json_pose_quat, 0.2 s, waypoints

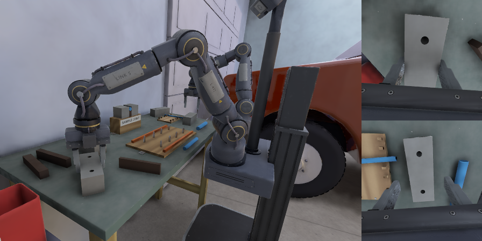R 401 -225 933, 0 0 -100, -99 -11 0, 78. L 392 568 868, 0 0 -100, -56 -83 0, 56. Base. Camera -52 894 1167, 41 -87 -27, -89 -44 7
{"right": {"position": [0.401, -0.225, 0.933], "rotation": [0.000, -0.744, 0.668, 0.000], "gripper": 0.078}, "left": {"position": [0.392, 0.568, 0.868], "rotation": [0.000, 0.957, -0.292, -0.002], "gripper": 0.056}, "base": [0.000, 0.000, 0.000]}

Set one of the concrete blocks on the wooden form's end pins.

{"right": {"position": [0.401, -0.226, 0.933], "rotation": [-0.002, -0.747, 0.665, -0.002]}, "left": {"position": [0.393, 0.568, 0.910], "rotation": [0.000, 0.956, -0.292, 0.001], "gripper": 0.045}, "base": [0.000, 0.001, 0.000]}
